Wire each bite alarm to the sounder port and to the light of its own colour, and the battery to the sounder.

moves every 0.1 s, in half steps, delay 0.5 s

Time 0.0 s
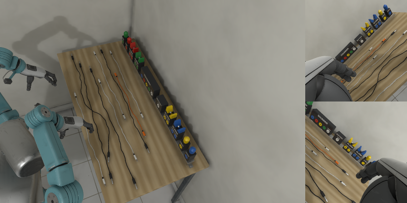C554 R450742377500600500593500536096t515488623i521606624m504606625e455717305 L399744439500600500407500464096t515512623i521394624m504394625e324743447

hold
Lm500502500
Li498500500m500519499
Li496500500m500544485
Li495500500m501555462
Lm502542456
Li498500500m502518468
Lm501504487
Lm500501494
Lm500500495
Rm500498500 Lm500500496
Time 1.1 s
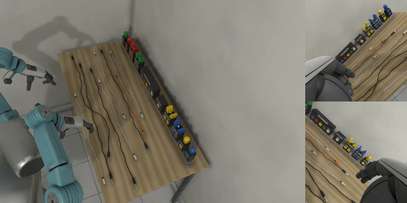C554 R450742377500600500593500536096t515488623i521606624m504606625e455717305 L399744439500600500407500464076t515512623i517395624m505447600e324743447

Ri498500500m500481499
Ri496500500m500456485
Ri495500500m501445462
Rm502458456
Ri498500500m502482468
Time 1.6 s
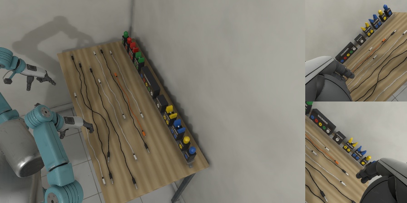C554 R450742377500600500593500536096t515488623i521606624m504606625e455717305 L399744439500600500407500464072t515512623i516395624m506456575e324743447

hold
Rm500499494
Rm500500496
hold
Rm500500498 Le493494488
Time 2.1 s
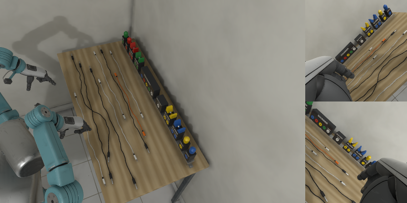C554 R450742377500600500593500536072t515488623i516604624m505545586e455717305 L399744439500600500407500464072t515512623i516395624m506456574e324743447

L502500500
Le491494486
L500500500
hold
hold
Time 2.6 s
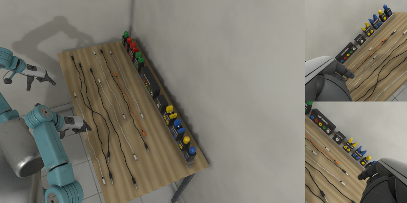C554 R450742377500600500593500536072t515488623i516605624m506544575e455717305 L399744439500600500407500464072t515512623i516395624m506456574e324743447

hold
L500500504
L503504514498498498500
L504508530496496494500
L507514548496494492500
L510522562494492492500e504538528
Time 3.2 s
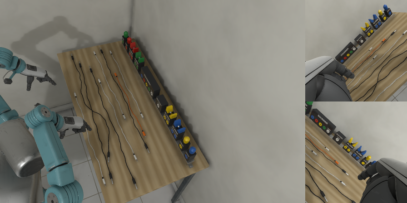C554 R450742377500600500593500536072t515488623i516605624m506544574e455717305 L399744439500600500407500464072t515512623i516395624m506456574e322741444

L514532573492490492500e506544532
L521542581492490492500
L531554584492492494500
L543564584494492496500e533560546
L553572579496494498500e543560548
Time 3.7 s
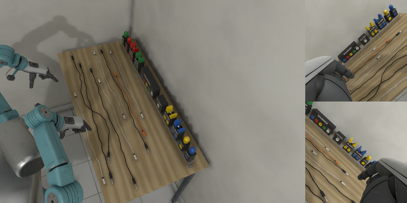C554 R450742377500600500593500536072t515488623i516605624m506544574e455717305 L400746447504600497408503461072t515512623i516395624m506456574e323746448

L564578572500496502500e551560547
L574580560504500506500e561552545
L583580547506502508500e571544542
L588574535511504509500e574536536
L589566523517508511500e578528529
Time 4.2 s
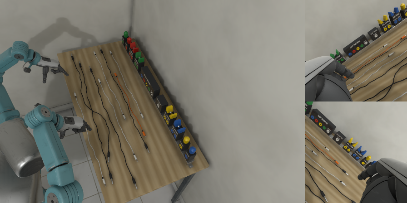C554 R450742377500600500593500536072t515488623i516605624m506544574e455717305 L409759467510599489412504453072t515512623i516394624m506456574e327759458

Re498498500 L587560513519508511500e574518524
L580548505521508511500e567510518
L570536502523508509500e561500512
L560530498523510509500e553498509
L550520497520508507500e544496505
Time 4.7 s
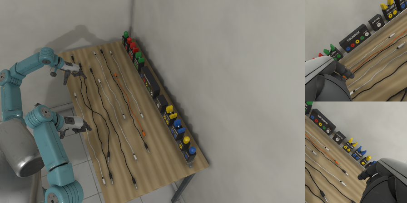C554 R450742377500600500593500536072t515488623i516605624m506544574e455717305 L429780481503600494411500455072t515512623i516394624m506456574e344772469

L538512498516506505500e534494502
L524506499510504503500
L512504499
L506504500502500500500
hold
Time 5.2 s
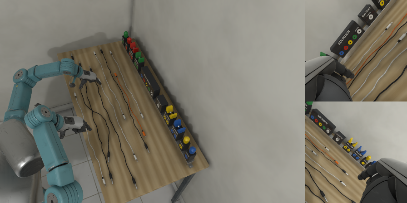C554 R450742377500600500593500536072t515488623i516605624m506544574e455717305 L447791483494599513407499463072t515512623i516394624m506456574e362775474

hold
hold
L500502500
R500502500
R500502500e502498500 Le494492498
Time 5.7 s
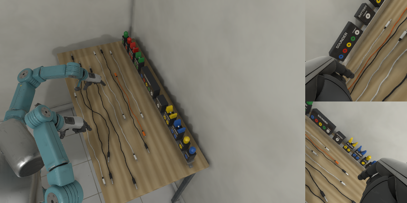C554 R450742377500600500593500536072t515488623i516605624m506544574e455717305 L452792483492598520407500465072t515512623i516394624m506456574e368774474

Re504492498 Le492484498
Re504486496 L500500500e490480497
Re504482494 Le490478497
Re502480494 Le490476495
R502502500e502476492 Le490474495
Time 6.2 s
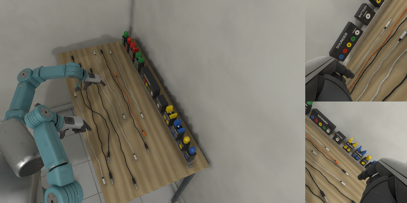C554 R450742377500600500593500536072t515488623i516605624m506544574e455717305 L452792482493598520407500464072t515512623i516394624m506456574e367774474

Re502474492 L500502500e488470495
Re502474494 Le488466495
Re502474494 Le490468495
Re502472494 Le492468494
Re502470494 Le492466494
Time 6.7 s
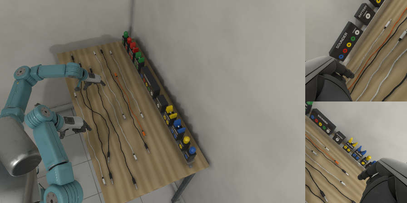C554 R450742377500600500593500536072t515488623i516605624m506544574e456713304 L452792483492598520407500464072t515512623i516394624m506456574e365769473

Re500470494 Le492464492
Re500472496 Le492464494
Re500472496 Le494466494
Re498470496 Le496466494
Re498470496 Le496466494
